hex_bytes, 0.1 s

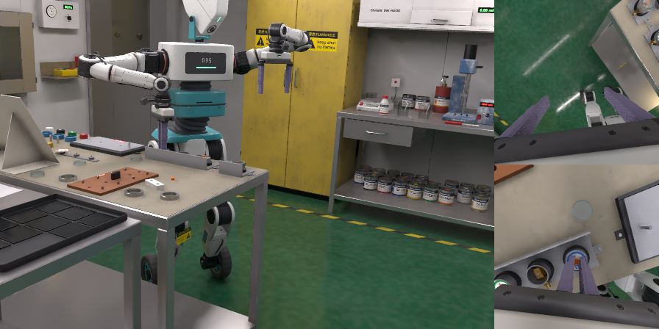R -324 468 1995, 0 100 0, -52 1 86, 11. L 130 240 2218, 0 100 0, -86 0 -51, 128. Base. Camera 512, 1 25 97, 100 -5 0

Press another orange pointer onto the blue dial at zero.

8008007DC800800800FFF800800800800800800000800800800
